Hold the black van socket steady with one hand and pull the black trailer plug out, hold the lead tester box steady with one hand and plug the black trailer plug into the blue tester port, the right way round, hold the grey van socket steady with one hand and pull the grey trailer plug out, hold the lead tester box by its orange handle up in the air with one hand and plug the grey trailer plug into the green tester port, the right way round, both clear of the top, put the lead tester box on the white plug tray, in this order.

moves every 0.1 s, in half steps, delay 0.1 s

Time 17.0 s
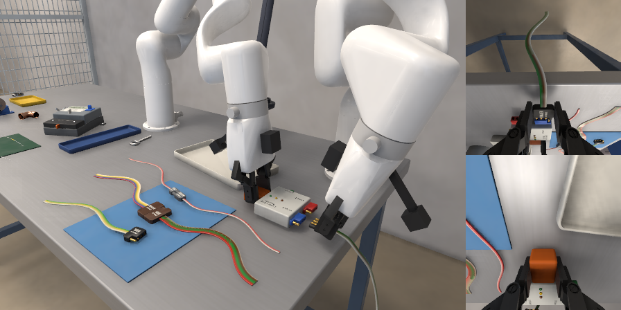C523 R514583392513599489564500577033e483472487 L542580361477595520436500423032e566448424

R502504499 L491516507
hold
L499502502
hold
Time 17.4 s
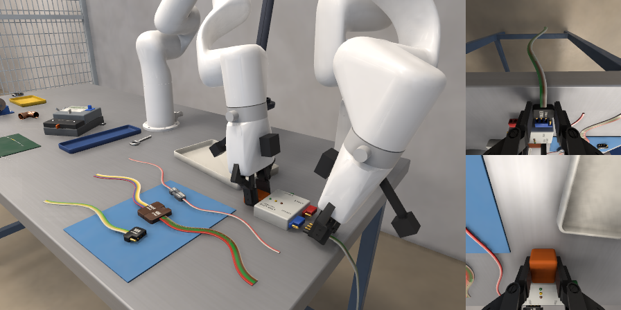C523 R514584392514598489564500577033e483472487 L541582362477595520436500423032e567448421

hold
hold
hold
hold
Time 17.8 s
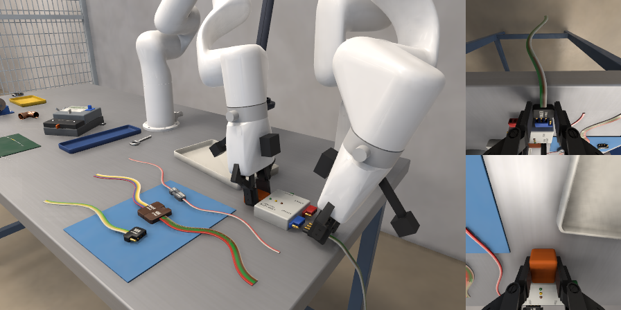C523 R514584392514598489564500577033e483472487 L540583363477595520436500423032e567448421

hold
hold
hold
hold
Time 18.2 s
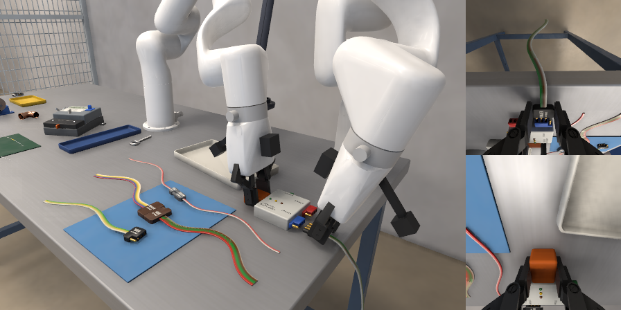C523 R514584392514598489564500577033e483472487 L540582363477595520436500423032e567448421

hold
L496500501502500499500
L493500504
L493500506
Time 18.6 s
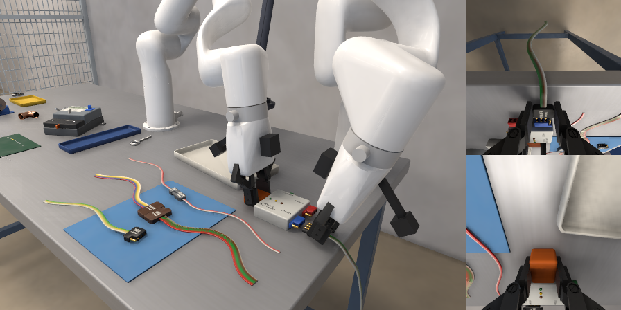C523 R514584392514598489564500577033e483472487 L540582363477595521436501423032e567448420

L495500505
L495500505
L493500506
R506498498499500498500 L492502510502496499500
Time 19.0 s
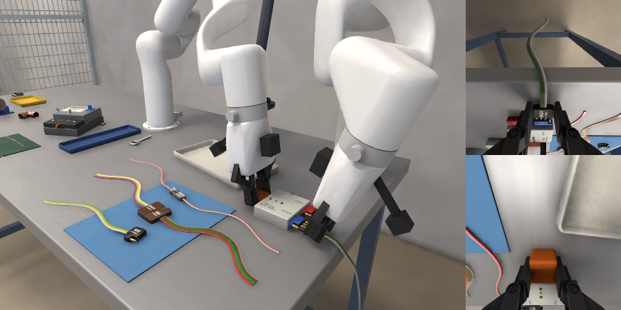C523 R514584392514598489564500577033e483472487 L539583364477595521436501423032e567448421

R509494495497498497500 L491502513502494501500
R515492494497496497500 L488504518502492501500
R520490490495494495500 L485504521505494503500
R524488489 L484506519505504503500
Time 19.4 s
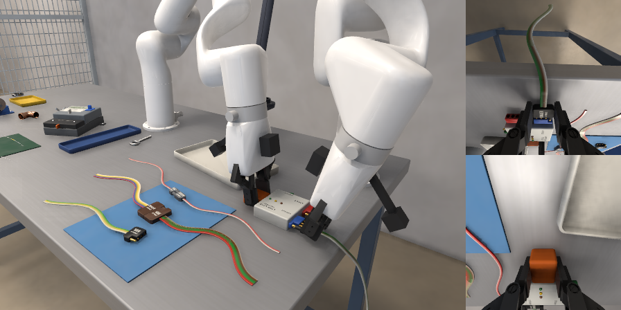C523 R514584392514598489564500577033e483472487 L537583365476595519440501420032e566448423

R526488491 L482506519505514503500
R530486488494494493500 L481506522507520502500
R532486487 L482506524507520504500
hold
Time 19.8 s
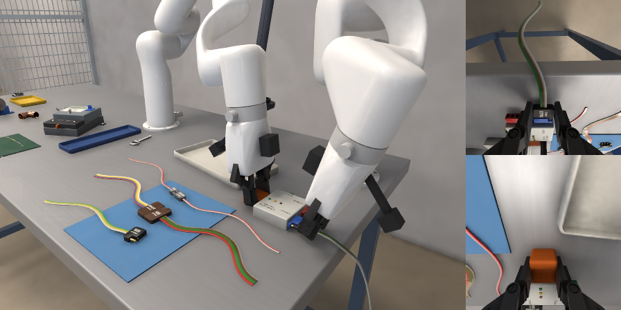C523 R514584392514598489564500577033e483472487 L536582365478595522432501426032e566448422

R532484487 L487508522507500502500
L488508524507496502500
L488508524507494502500
hold
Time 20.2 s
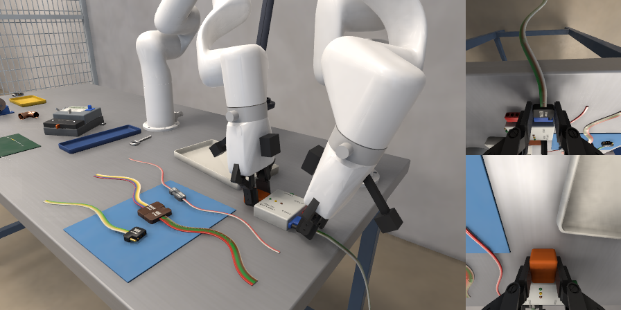C523 R514584392514598489564500577033e483472487 L536582366477595521434501425032e566448422

hold
R526488489 L491506519
R521490492495496495500 L494504514504502501500
R515492494497496497500 L496504509
R507496496499498498500 L497502505502500499500
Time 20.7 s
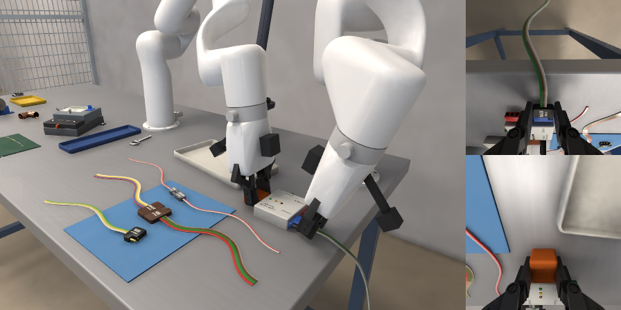C523 R514584392514598489564500577033e483472487 L536582366477595521436501424032e566448423

R501498498499500498500 L500502500500500500500
R496500501500502500500 L501500498498500499500
R495502504 L503500497
R494502502
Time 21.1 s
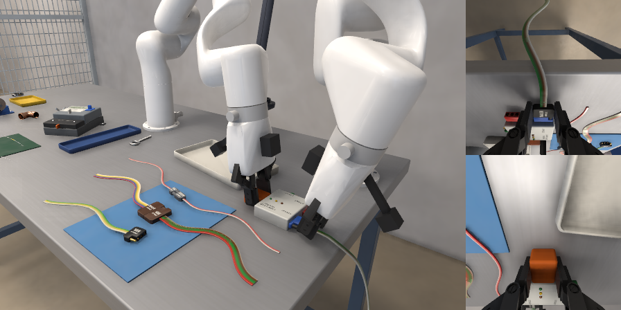C523 R514584392514598489564499577033e483472487 L536582366477595521436501424032e566448422

hold
hold
hold
hold
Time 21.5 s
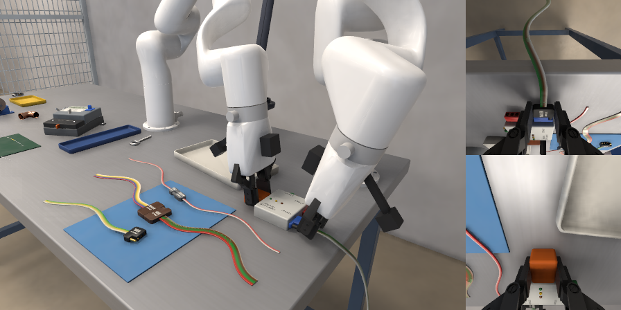C523 R514584392514598489564500577033e483472487 L536582366477595521436501424032e566448423

R494502502501502502517 L503500497499500498510
L503500497499500498509
R496502501500500500500 L501500498
L498500501
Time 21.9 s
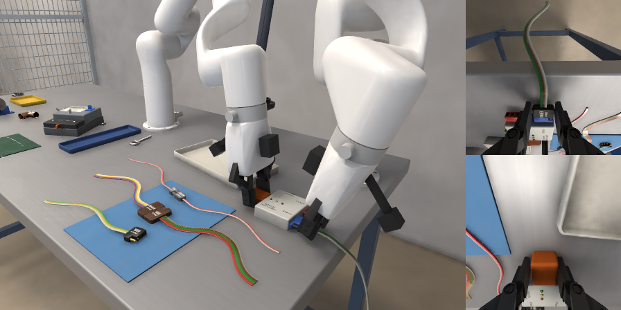C523 R514584392513599489565500576043e483472487 L537583366477595521436501423038e566448422

R502500499
R502498499 L499498502
R500490500 L500490500
R499478502 L500478500500500500492
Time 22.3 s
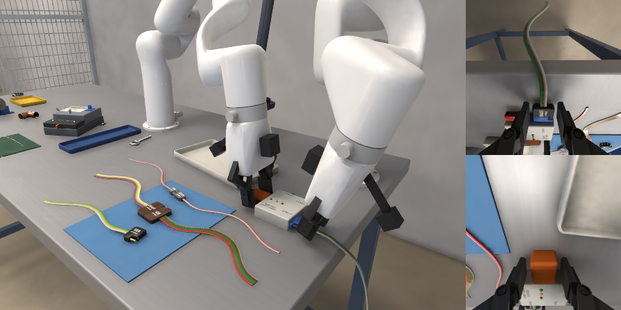C523 R514584392513598489564500577051e483472487 L536582366478595521436501424041e566448424

R493458504 L496462499
R486448508499500498483 L487452504500502500500
R468450511497502497500 L460458513498504501500e485508558
R448464516495506497500 L435472526498508501500
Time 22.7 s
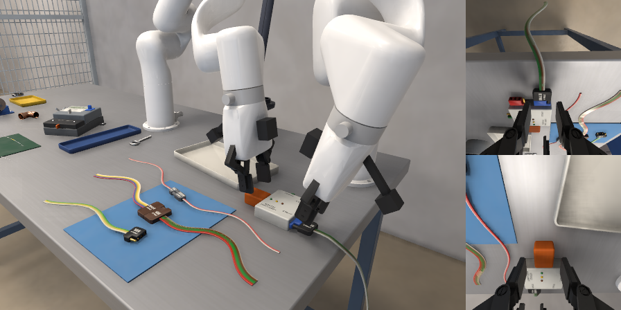C523 R512575393515598488564500576050e480468490 L534574366478595520435501424035e565448432

R431480521493508496500 L413486536499510498500
R423490523492510494500 L403494541499510498500
R413498522492512492500 L400498544498510499500
R415498521492510492500 L398498545496510499500
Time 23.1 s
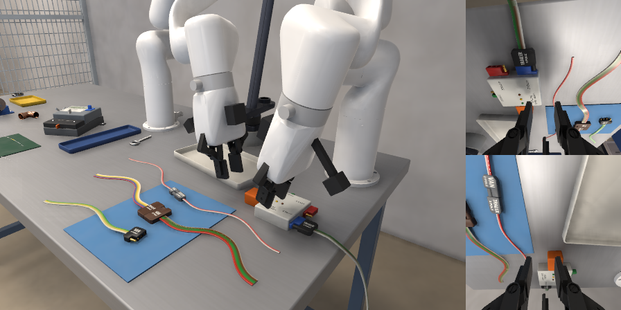C523 R495571398518596481570501571033e468458496 L514571375481596520430501429033e563449437

R413500522492510492500 L398498545498510499500
R417500523492510492500 L400498542498510499500
R415500521492512492500 L400498542498510499500
R422500519492510492500 L404500543498510499500
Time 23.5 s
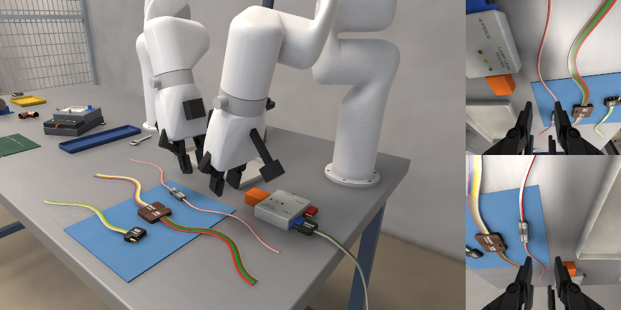C523 R477571402522594474575501566033e457453499 L492571384484597520425501434033e563448429

R439506513494508493500 L419506539
R460514505496506495500 L436512532498504501500
R483516498 L462514521
R495514495 L479512514499502502500
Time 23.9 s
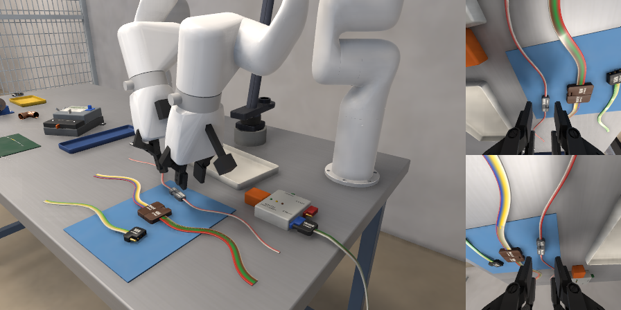C523 R468573404525592470578499563033e453452499 L479573390485597519422501437033e562449417

R505508495 L495510504
hold
hold
R499498498
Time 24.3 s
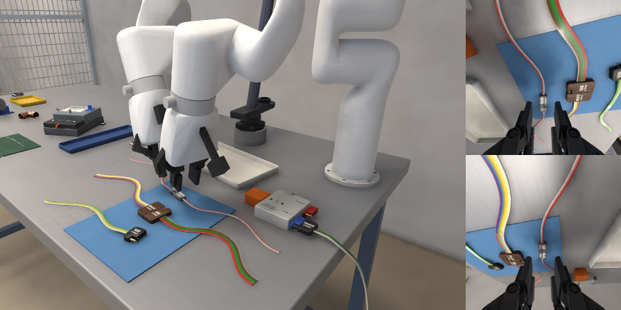C523 R468574403525592470578500563034e455453498 L478574391485597519422500437033e561450412

hold
L500500500
R500502500
R502508499e513504496 L499506502e502504479
R501516498 L497516503e501508465
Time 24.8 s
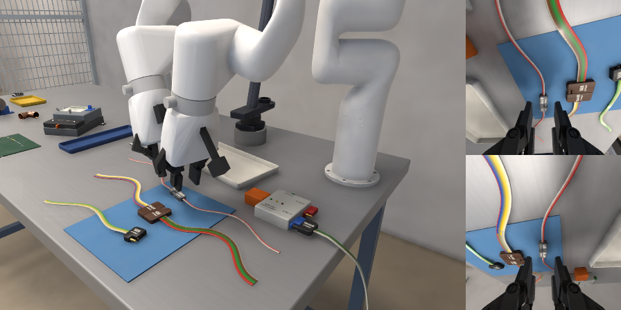C523 R468574403525592470578500563033e455453498 L478574391485597519422500437033e561450412

R502528493 L495528505
R502536491 L492536508
R505536495 L495536505
R501526496498500501500 L497530505500500500500
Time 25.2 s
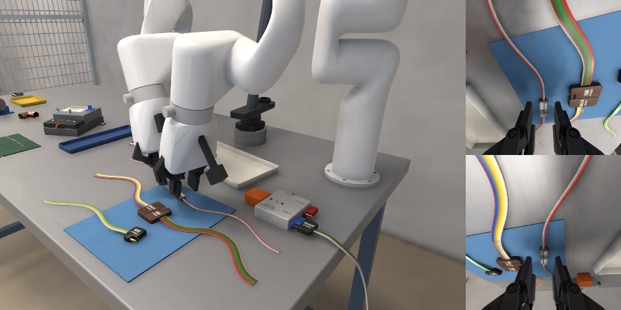C523 R469580402525592470578499563033e461456492 L477580392485597519422500437033e559453401

R499516498 L499518502
R500510500 L501510502
R502502499 L499504498
hold
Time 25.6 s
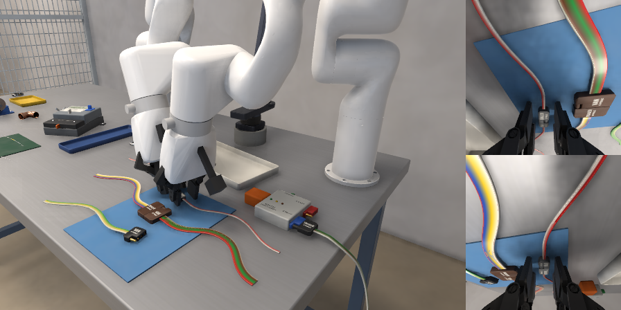C523 R469583402525592469578500563034e462458490 L477584393485597519422500437033e558454399

hold
R500500500500500500467 L500500500500500500467
hold
hold
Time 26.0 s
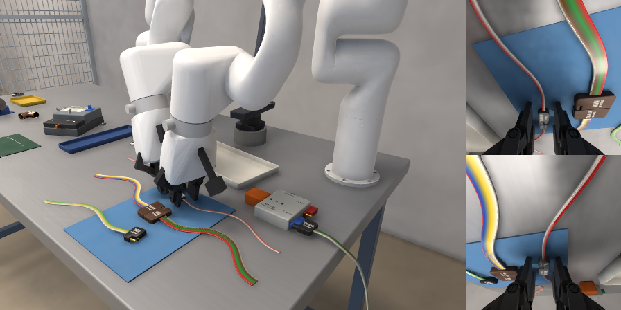C523 R469583402525592469578500563033e462458491 L477584392485597519422500437033e558454399

hold
hold
hold
hold
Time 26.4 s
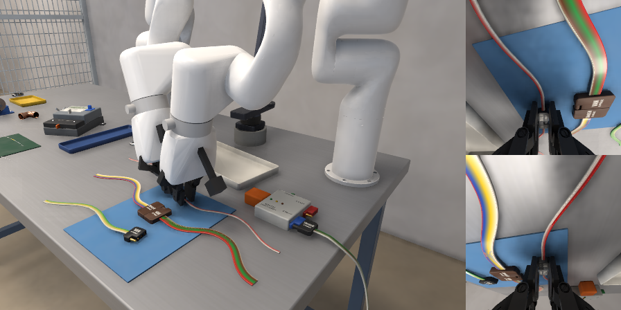C523 R469583402525592469578500563017e462458491 L477584392485597519422500437017e558454399

hold
hold
R499498498 L500498500
R498496501 L502494499
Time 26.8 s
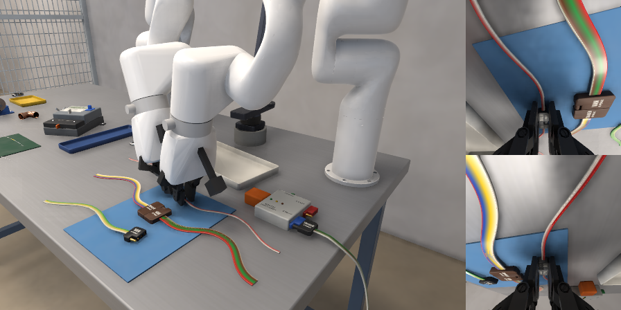C523 R469583402525592469578500563016e462458491 L477584392485597519422500437016e558454399

R496492501 L501490498
R495492504501500502500 L501490498499500498500
R493496504502502501500 L503494495
R493500506502502501500 L506496492
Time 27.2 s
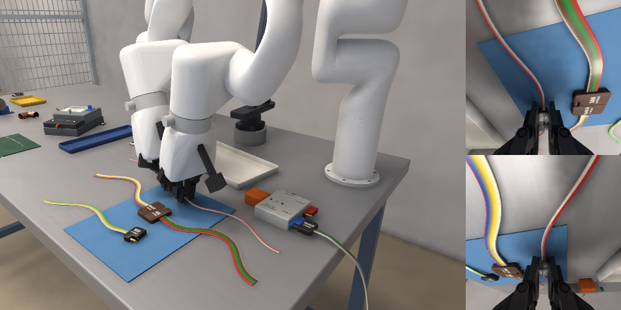C523 R469582402524592469578500563016e461457492 L477582392485597519422500437016e559453400

R491502507 L508500490499498498500
R490504509503500503500 L509500487
R486506510 L511502487498498499500
L512502484
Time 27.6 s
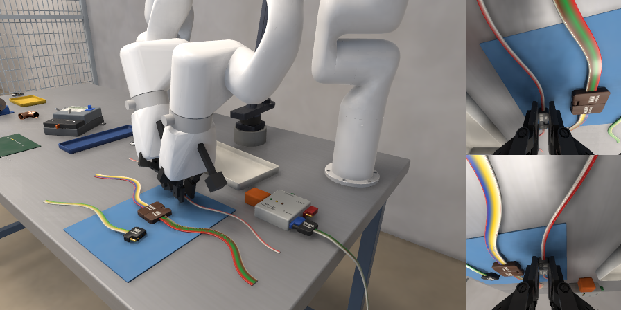C523 R469581402524592469578500563016e461457492 L477582392485597519422500437016e559453401

L512502482
R488506509 L514500482
R495502504 L514500484
R512494492498498499500 L511498489500502500500
